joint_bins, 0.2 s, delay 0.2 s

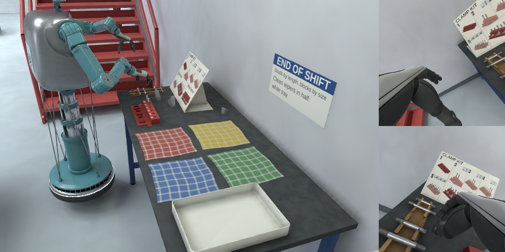R joints 17 38 -42 119 -3 -71 83, 463 -196 99, 26 23 -94, 90 -41 15, 22, tips 15 28 125, 21 65 126, 4 65 125. L joints 70 31 -69 118 38 -97 73, 473 98 249, 0 0 -100, -100 0 0, 96, tips 15 12 123, 21 -106 124, 4 -106 125. Torso joints 395. Base. Camera -324 -1927 834, 49 72 -49, 84 -55 2

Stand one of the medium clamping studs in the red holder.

146 109 116 106 131 114 110 57 128 128 128 128 128 128 128 128 128 128 128 128 128 128 128 128 255 128 128 128 128 128 128 128 128 128 128 128 128 128
